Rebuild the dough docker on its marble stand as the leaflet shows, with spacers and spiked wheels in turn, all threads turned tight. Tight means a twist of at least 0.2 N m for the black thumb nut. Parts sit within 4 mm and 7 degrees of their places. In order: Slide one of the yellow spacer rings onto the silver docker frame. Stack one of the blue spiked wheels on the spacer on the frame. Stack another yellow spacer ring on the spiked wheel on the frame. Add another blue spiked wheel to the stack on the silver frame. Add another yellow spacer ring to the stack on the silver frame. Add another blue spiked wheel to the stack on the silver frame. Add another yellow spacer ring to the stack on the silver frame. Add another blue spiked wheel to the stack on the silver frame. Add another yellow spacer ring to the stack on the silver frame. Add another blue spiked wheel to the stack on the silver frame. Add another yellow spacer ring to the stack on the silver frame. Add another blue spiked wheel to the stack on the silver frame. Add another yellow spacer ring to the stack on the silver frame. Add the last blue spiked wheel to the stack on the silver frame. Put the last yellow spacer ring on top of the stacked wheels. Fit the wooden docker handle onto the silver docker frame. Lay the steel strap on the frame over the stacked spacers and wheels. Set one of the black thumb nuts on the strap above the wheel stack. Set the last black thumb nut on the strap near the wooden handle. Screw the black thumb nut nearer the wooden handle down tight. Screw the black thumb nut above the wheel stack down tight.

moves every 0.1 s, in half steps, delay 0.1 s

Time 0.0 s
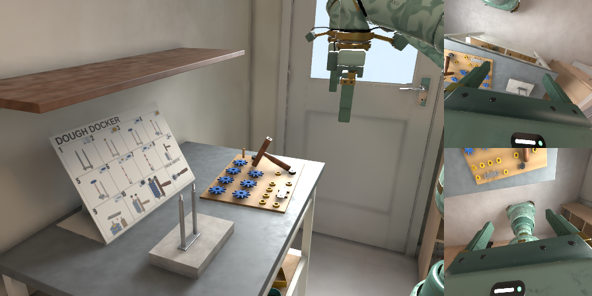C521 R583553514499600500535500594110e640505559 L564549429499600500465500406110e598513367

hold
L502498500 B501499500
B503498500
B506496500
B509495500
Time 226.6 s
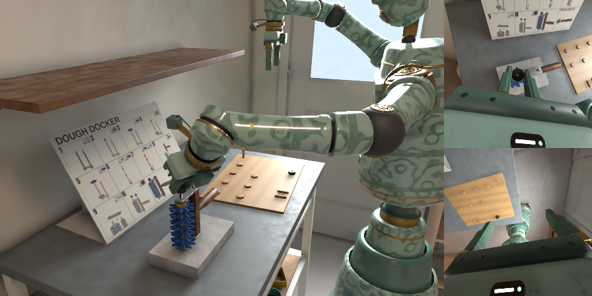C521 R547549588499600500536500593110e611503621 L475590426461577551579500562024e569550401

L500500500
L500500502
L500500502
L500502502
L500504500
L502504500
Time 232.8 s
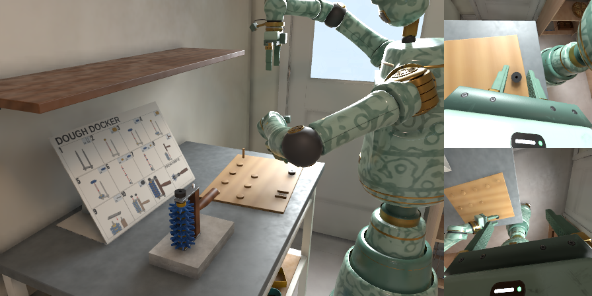C521 R547549588499600500536500593110e611503621 L562625538544577547573500432038e546572440

L502534500
L502530500
L500522500
hold
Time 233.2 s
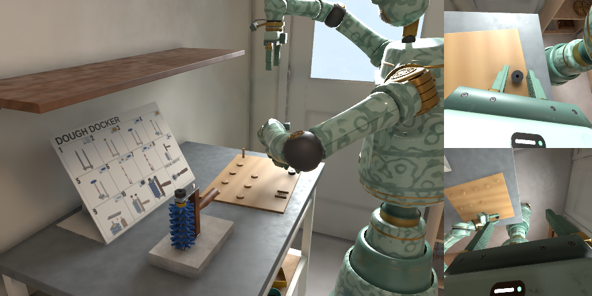C521 R547549588499600500536500593110e611503621 L562631538544577547573500432038e547575441

hold
hold
L500500498500500500478
hold
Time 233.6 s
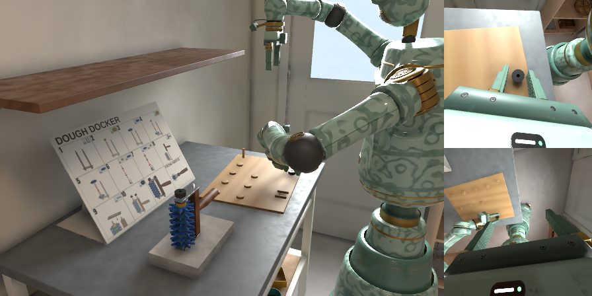C521 R547549588499600500536500593110e611503621 L562632538544577547573500432023e547576440

hold
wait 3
L500490500500496500490
L497478497500490500500
L486464480500484500500
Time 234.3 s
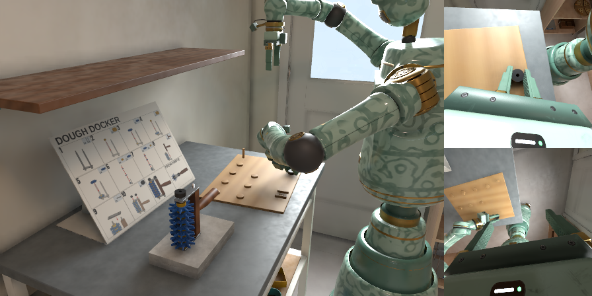C521 R547549588499600500536500593110e611503621 L562630537542577548576500435023e547575439

L470452460500478500500
L454448440502476500500
L445448428500476500500
L440450420500476500500
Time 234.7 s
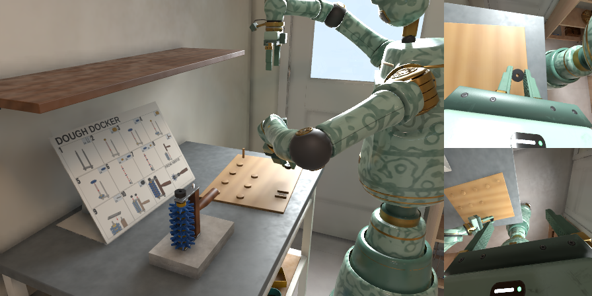C521 R547549588499600500536500593110e611503621 L555621528534576555584501446023e551567425

L439452420500476500500
L439456420500476498500
L437456420500476498500
L435458419500474500500
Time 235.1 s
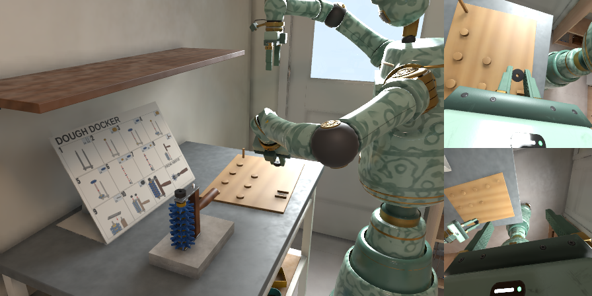C521 R547549588499600500536500593110e611503621 L540610509523576560593500464023e559559411

L435458419500470500500
L435460419498468500500
L431460418498466500500
L431460418500466500500
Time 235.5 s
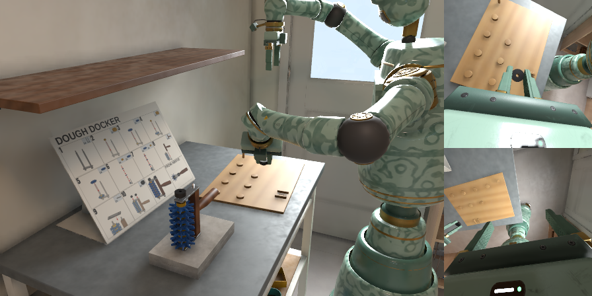C521 R547549588499600500536500593110e611503621 L527603494511576563599500483023e568553402

L431462418500464500500
L429464418500464502500
L429466418500464502500
L429466416500464502500
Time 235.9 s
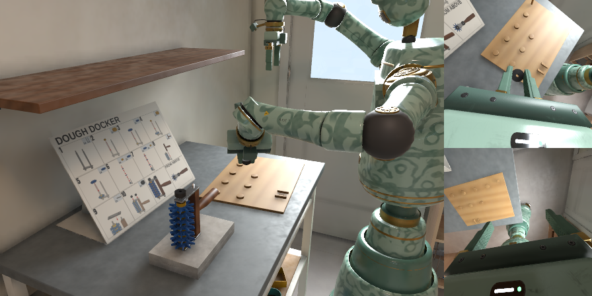C521 R547549588499600500536500593110e611503621 L510594475492576564599500512023e574549398

L429468416500464500500
L428470413498464500500
L430474414498466500500
L428478411500466502500
